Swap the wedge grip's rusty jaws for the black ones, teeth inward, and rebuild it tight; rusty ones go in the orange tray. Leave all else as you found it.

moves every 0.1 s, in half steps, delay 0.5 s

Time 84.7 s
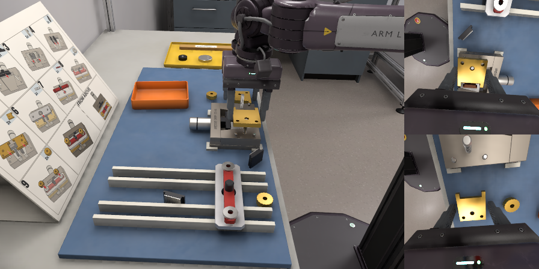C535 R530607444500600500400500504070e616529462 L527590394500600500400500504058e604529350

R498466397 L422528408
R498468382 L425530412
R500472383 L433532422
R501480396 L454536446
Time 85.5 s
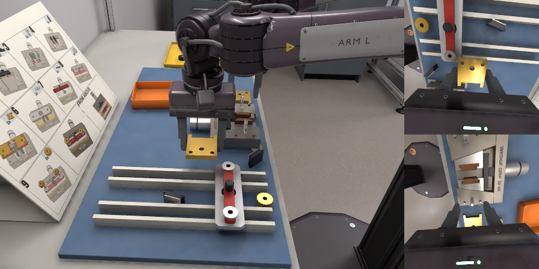C535 R528591415500600500400500504050e609529456 L499595365501600500400501504058e585524346

hold
R502498501499500502500 L504498502
hold
hold
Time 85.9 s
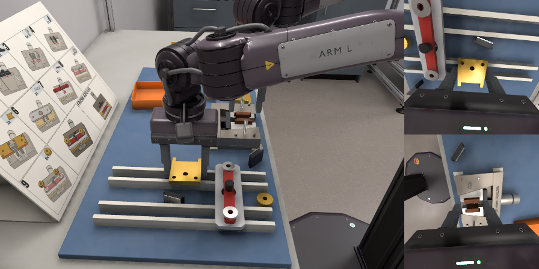C535 R527592401500600501400500504050e603527451 L496602360500600500400500504058e580522344

hold
hold
hold
R502500505
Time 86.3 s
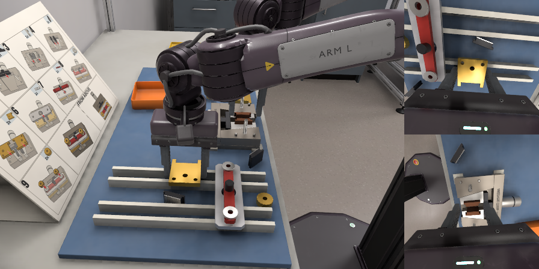C535 R527593401500600500400500504050e603527451 L496602360500600500400500504058e580522343

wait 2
R502498501
hold
R502506501
R501520503
R501528503
